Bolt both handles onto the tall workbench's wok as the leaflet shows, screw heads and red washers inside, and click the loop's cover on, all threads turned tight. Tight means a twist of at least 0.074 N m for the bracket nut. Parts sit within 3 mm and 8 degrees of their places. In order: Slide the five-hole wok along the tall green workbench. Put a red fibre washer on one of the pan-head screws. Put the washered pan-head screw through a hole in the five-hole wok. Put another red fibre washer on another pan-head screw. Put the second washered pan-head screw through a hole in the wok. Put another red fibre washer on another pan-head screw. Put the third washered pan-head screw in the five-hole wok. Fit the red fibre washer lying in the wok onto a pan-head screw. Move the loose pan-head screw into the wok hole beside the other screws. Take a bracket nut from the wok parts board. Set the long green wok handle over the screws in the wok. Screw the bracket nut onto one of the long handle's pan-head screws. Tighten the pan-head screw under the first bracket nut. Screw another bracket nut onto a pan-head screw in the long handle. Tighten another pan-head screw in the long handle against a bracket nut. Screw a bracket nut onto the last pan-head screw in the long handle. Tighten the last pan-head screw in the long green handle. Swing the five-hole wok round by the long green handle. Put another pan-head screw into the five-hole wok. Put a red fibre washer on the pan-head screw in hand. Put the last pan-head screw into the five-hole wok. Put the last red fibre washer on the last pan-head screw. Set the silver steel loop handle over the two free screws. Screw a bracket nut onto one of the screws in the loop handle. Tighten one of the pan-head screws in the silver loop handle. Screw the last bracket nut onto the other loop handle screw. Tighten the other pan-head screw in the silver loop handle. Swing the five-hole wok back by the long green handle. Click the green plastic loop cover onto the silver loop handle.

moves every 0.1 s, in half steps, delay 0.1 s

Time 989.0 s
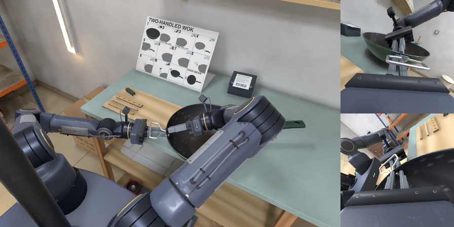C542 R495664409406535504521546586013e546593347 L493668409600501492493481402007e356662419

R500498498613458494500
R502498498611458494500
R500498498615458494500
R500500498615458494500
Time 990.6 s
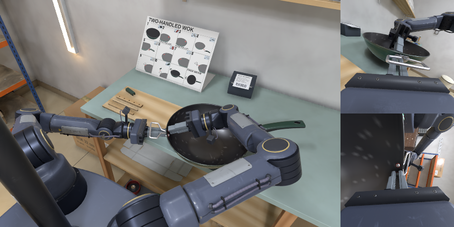C542 R495664409406535504465407487008e560614335 L493668409600501493493481402007e356662419

R500498498391540505500
R500498498387542506500
R500498498387542506500
R500498498389542506500
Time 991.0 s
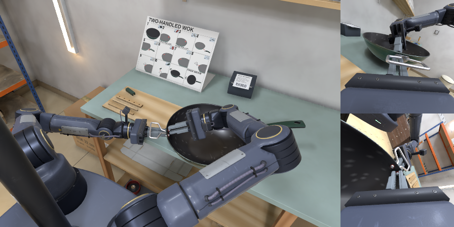C542 R495664409406535504473422557008e556605338 L493667409600501492493481402007e356662419

R500498498387542506500e476468523
R500498498389542506500
R500500498387542506500
R500498498387542506500
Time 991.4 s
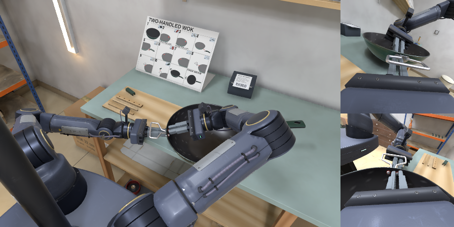C542 R495664409406535504500487599008e551598343 L493668409600501492493481402007e356662419

R500498498387542506500
R500498498387542504500
R500498498387542506500
R500498498389542506500
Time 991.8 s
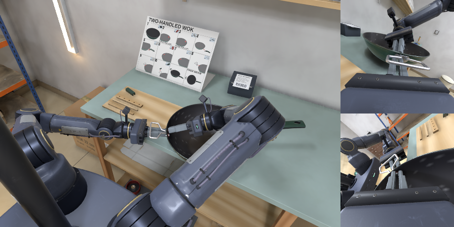C542 R495664409406535504526562574008e545592348 L493667409600501492493481402007e356662419

R499498496385542506500e475486521
R499498496395538505500
R500498498434524504500
R500498498472510503500
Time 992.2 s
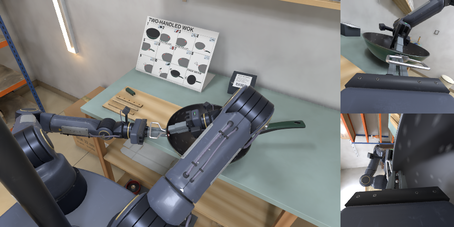C542 R495664409406535504535594500008e539588352 L493667408600501492493481402007e356661419

hold
R500498498500500500500
R500498498502500500505
hold
hold
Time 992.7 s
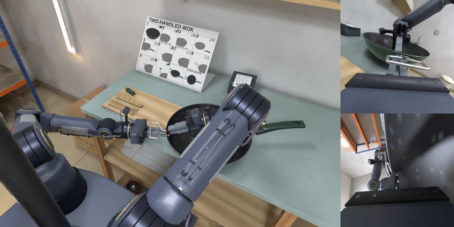C542 R495664409406535504534593487008e538588353 L493667409600501492493481402007e356661419

hold
hold
hold
R500500498506498499500
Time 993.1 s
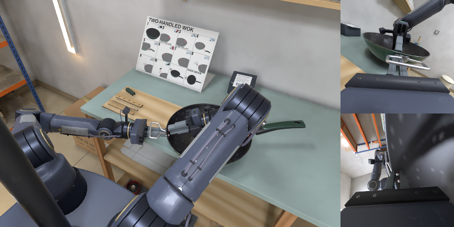C542 R495664409406535504534593487013e538588352 L493668409600501492493481402007e356661419

R499500496538484497500
R499500496575472497500
R500498498597464495500
R500498498599462494500
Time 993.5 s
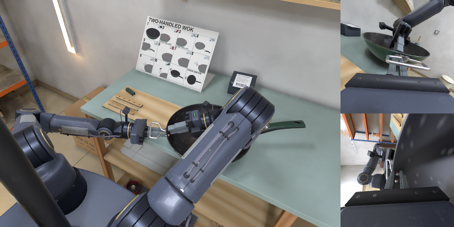C542 R495664409406535504535591524013e540589351 L493668409600501492493481402007e356662419

R500498498601462494500
R500500498601462496500
R500498498599462496500
R500498498601462496500e529528479
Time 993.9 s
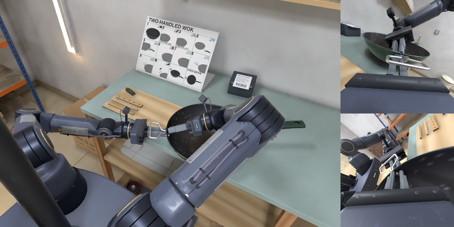C542 R495664409406535503522550584013e545592347 L493668409600501492493481402007e356662419

R500498498601462496500
R500500498601464494500
R500500498601464494500
R499498496599462494500
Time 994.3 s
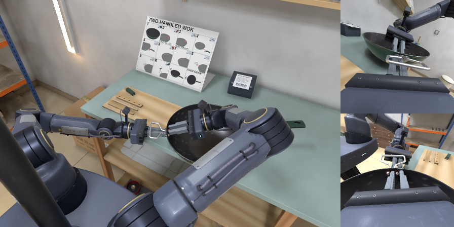C542 R495664409406535504497480598013e551597343 L493668409600501492493481402007e356662419

R500498498599462496500
R500498500601462496500
R500498498601462496500e525546479
R498498498601464494500
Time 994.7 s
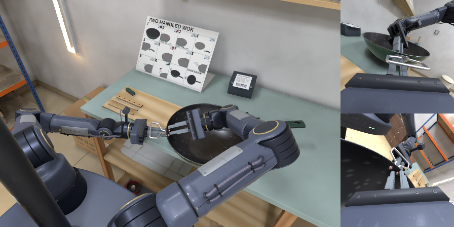C542 R495664409406535503474423558013e555604339 L493668409600501492493481402007e356662419

R500500498601464494500
R500498498593464496493
R500498498560476497500
hold
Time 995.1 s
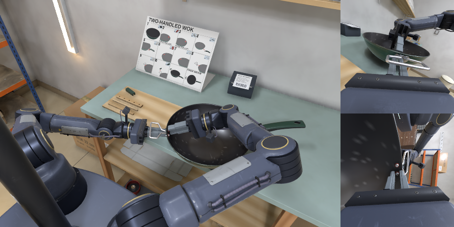C542 R495664409406535503465407490013e560612335 L493668409600501493493481402007e356662419

R497500496504498499500
R497500496494502501500
R497500496456516502500
R498500498413532503500
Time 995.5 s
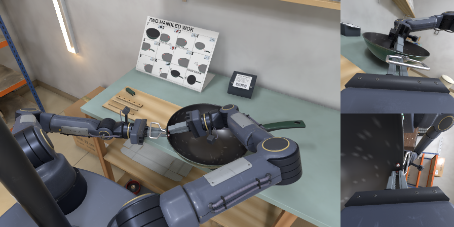C542 R495664409406534504465407490008e560613335 L493668409600501492493481402007e356662419

R498498498393540505500
R498498498387542506500
R498498498385542504500
R498500498389542504500e478466522
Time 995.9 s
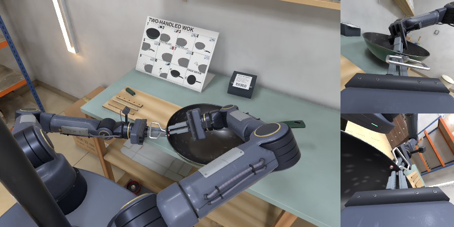C542 R495664409406534503476428565008e556605339 L493668408600501492493481402007e356662419

R498500498387542504500
R500500498389542506500
R500500498385544506500
R500500498387544506500
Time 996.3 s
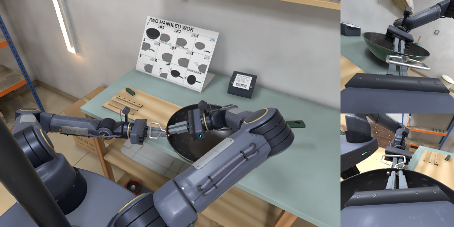C542 R495664409406535503503497600008e551598343 L493668409600501492493481402007e356661419

R500500498387542504500
R500500498389540504500
R500498498387542504500
R500498498387542506500
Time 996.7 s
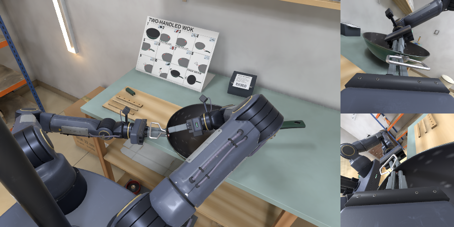C542 R495664409406535503528569567008e545592348 L493668409600501492493481402007e356661419

R499498496387542506500
R500498498395540505500
R500498498433524502500
R498498498472510501500
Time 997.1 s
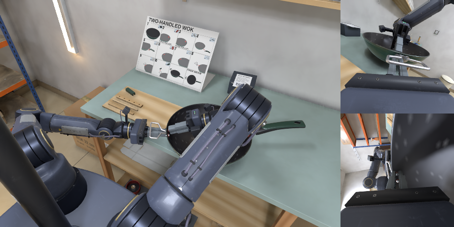C542 R495664409406535504535593492008e539588352 L493667408600501492493481402007e356661419

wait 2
R499498496
hold
R499498496502500500505
hold
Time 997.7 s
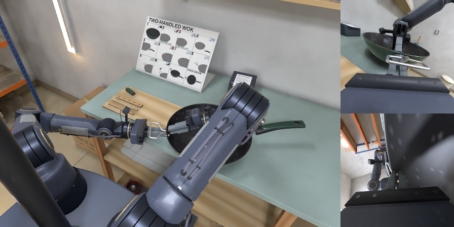C542 R495664409406535504534593486008e538587353 L493667408600501492493481402007e356661419

hold
hold
R500500500520492500500
R500500500559478498500e520516488
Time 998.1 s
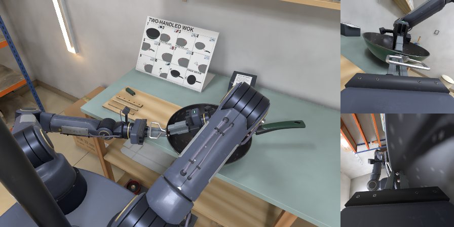C542 R495664409407535504535593487013e538587353 L493668408600501492493481402007e356661419

R500500498589466496500
R499498496599462494500
R500498498601462494500
R500498498601462494500
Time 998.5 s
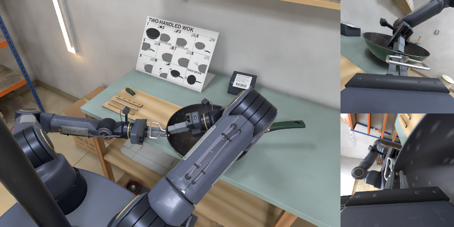C542 R495664409406535503533585541013e542590350 L493668409600501492493481402007e356662419

R500500498601462496500
R500500498601462496500
R500500498601462494500
R500498498601462494500e528528477
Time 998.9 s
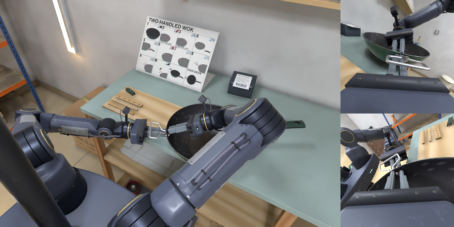C542 R495664409406535503516534593013e547594346 L493668409600501492493481402007e356662419

R500498498599462496500
R500498498599464496500
R500498498599464494500
R499500496601462494500
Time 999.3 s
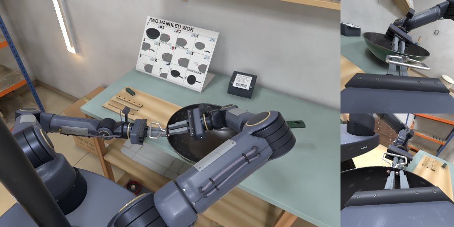C542 R495664409406535503490464593013e553600342 L493668409600501492493481402007e356662419

R500500498601462494500
R500498498601462496500
R500498498601462496497
R500498498599462494500e519548482
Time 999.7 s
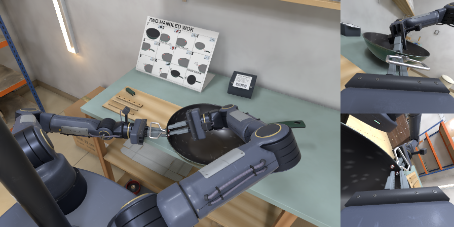C542 R495664409406535504470414541013e557606338 L493668409600501492493481402007e356662419

R498498498581470496500
R500498498542486498500
hold
R500500498500500500500
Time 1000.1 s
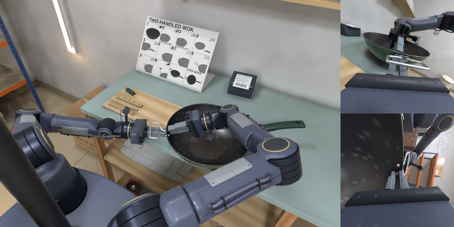C542 R495664409406535504465407485010e560614335 L493668409600501492493481402007e356662419

R498500498
hold
hold
R500498498
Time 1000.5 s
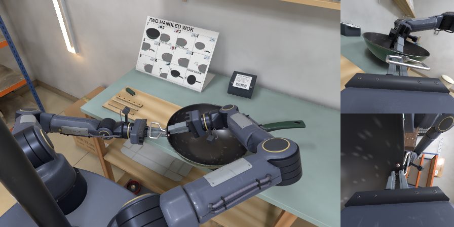C542 R495664409406535504465407485010e560614335 L493668409600501492493481402007e356662419

hold
hold
R498500498
hold
R495500497
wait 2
R498500498500500500496
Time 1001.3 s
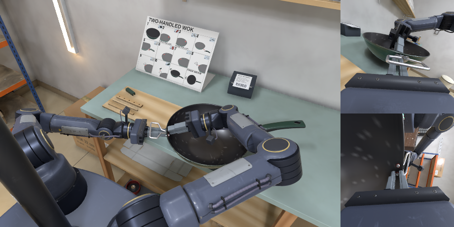C542 R495664409406535504465407485010e560614335 L493668409600501492493481402007e356662419

hold
hold
hold
hold
hold
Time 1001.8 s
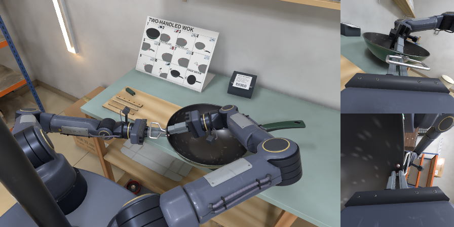C542 R495664409406535504465407486008e560614335 L493668409600501492493481402007e356662419

R498498498494502499500
R498498498456516502500
R498498498416532505500
R498498498391540505500
R498500498385542504500
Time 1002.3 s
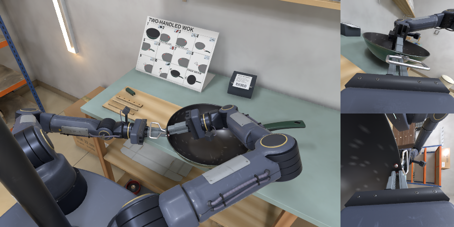C542 R495664409406535504466407516008e559610336 L493668409600501492493481402007e356662419

R498500498389542506500
R498500498387544506500
R498500498387542506500
R498500498387540504500
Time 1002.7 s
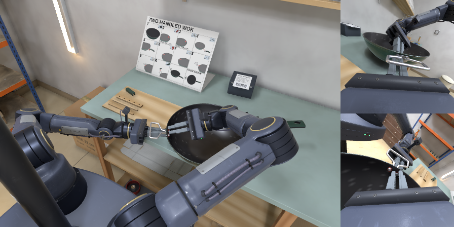C542 R495664409406534504486450586008e554601341 L493668409600501493493481402007e356662419

R498500498387542504500
R498500498389542504500e475476521
R497500496389542506500
R497500496387542506500
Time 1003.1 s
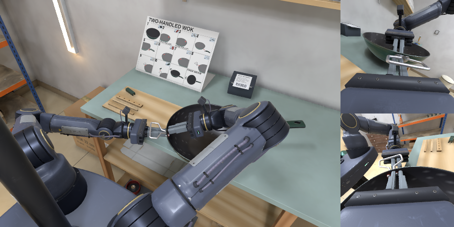C542 R495664409406535504514527595008e548594346 L493668409600501493493481402007e356662419

R497500496387542506500
R498498498389542506500
R498498498387542506500
R498498498393538505500
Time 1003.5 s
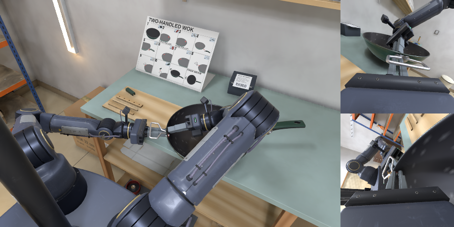C542 R495664409406535504533586540008e542590350 L493668408600501492493481402007e356662419

R498498498433524502500
R497498496472510501500
hold
hold
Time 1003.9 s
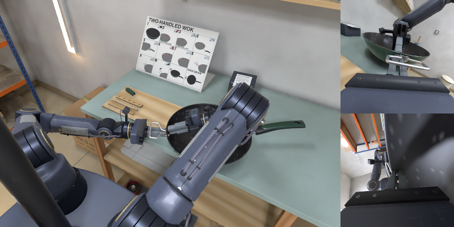C542 R495664409407535504535593486008e538587353 L493667409600501492493481402007e356662419

hold
R498498498502500500505
hold
hold
hold
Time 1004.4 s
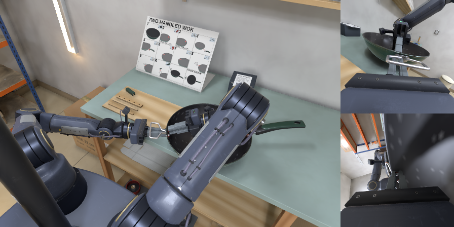C542 R495664409407535504535593486008e538587353 L493667408600501492493481402007e356662419

hold
hold
R500500498506496501500
R502500498538484499500
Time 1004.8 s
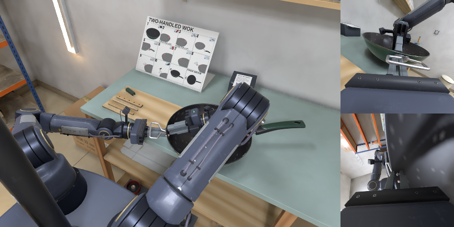C542 R494664409406535504534593487013e538587353 L493668409600501492493481402007e356662419

R504498497575472497500
R504498497597466495500
R502498498599464494500
R500500498601462494500
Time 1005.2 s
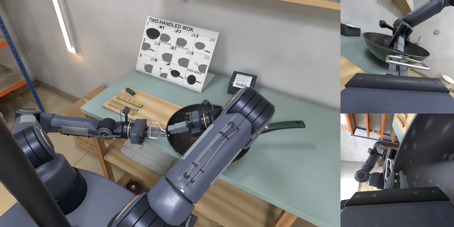C542 R495664409406535504534588533013e541589351 L493668409600501492493481402007e356662419

R500500498601462494500e531526480
R500498498601462494500
R500498498601462496500
R500498498601462496500
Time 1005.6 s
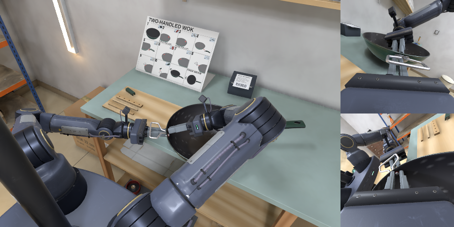C542 R495664409406535504519542589013e547593346 L493668409600501492493481402007e356662419

R500500498599464494500
R500498498601462494500
R499498496599462494500
R500498498601462496500
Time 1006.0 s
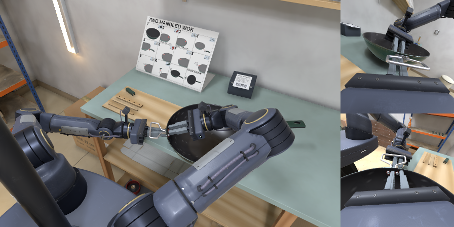C542 R495664409406535504494473596013e552598342 L493668409600501492493481402007e356662419

R500500498599462496500
R500500498601462494500e523542482
R498498498601464494497
R500498498601464496500
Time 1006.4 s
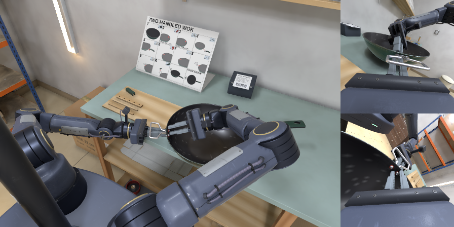C542 R495664409406535503471418550013e556605339 L493668409600501492493481402007e356662419

R500498498593464496500
R500500498560476497500
R498498498526490497500
hold
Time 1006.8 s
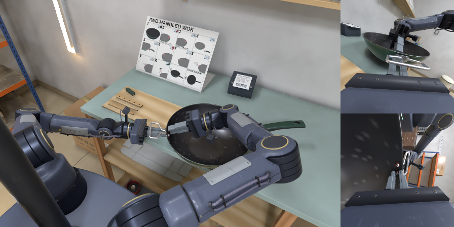C542 R495664409406535503465407487010e560613335 L493668409600501492493481402007e356661419

R500498498500500500500
hold
hold
hold
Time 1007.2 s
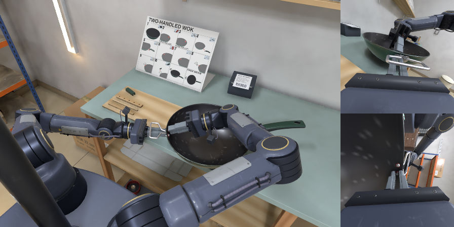C542 R495664409406535503465408485010e560613335 L493668409600501492493481402007e356662419

R498500498
R496500499
R493500497
R493500497 L502498498
hold
R496500499500500500496
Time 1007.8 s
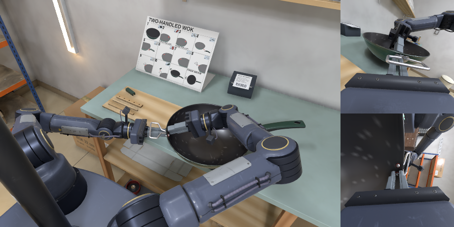C542 R495664409406535504465408485010e560613335 L493668409600501493493481402007e356661419

hold
hold
hold
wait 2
R496500499492502501500
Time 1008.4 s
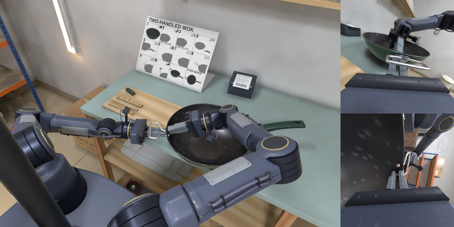C542 R495664409406535504465407485008e560613335 L493668409600501493493481402007e356662419

R496500499456516502500
R495500497415532503500
R495500497391542505500
R495500497387542506500
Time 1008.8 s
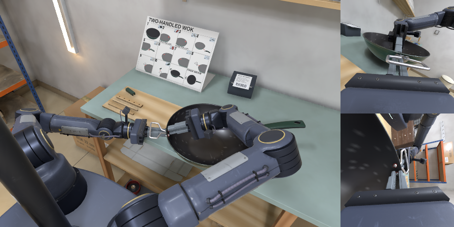C542 R495664409406535504467409527008e558609337 L493668409600501493493481402007e356662419

R496500499387542506500e478466522
R496500499385542504500
R495500497387542506500
R495500497385542504500
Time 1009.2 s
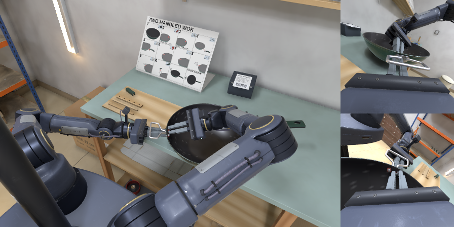C542 R495664409406535503488458590008e554601341 L493668409600501493493481402007e356662419

R495500497385542506500
R496500499387542506500
R496500499383544505500
R496500499385542504500
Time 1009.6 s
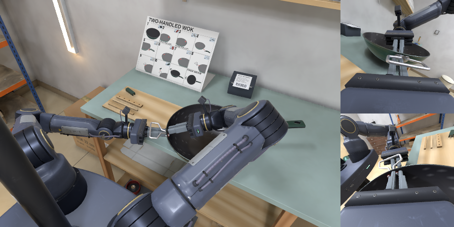C542 R495664409406534503516535592008e548594346 L493668409600501493493481402007e356662419

R495500497385544504500
R496500499385544504500e475484521
R496500499387542506500
R496500499393540505500
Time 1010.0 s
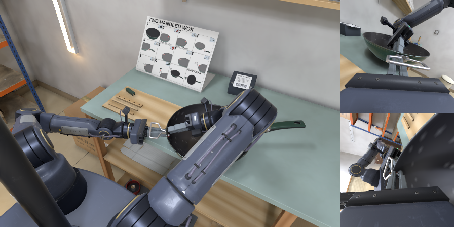C542 R495664409406535503534589530008e542589350 L493668409600501493493481402007e356662419

R496500499431526502500
R496500499470512501500
hold
hold
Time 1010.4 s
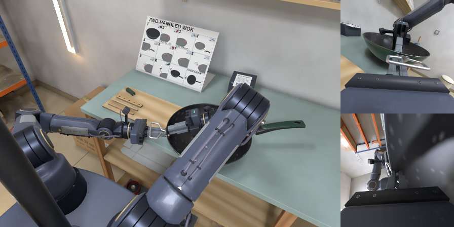C542 R494664409406535503534593487008e538588353 L493668409600501493493481402007e356662419

R496500499500500500505
R496500499508498499500 L500498498
R500498498544484498500
R502498498587468497500
R502498498609458495500
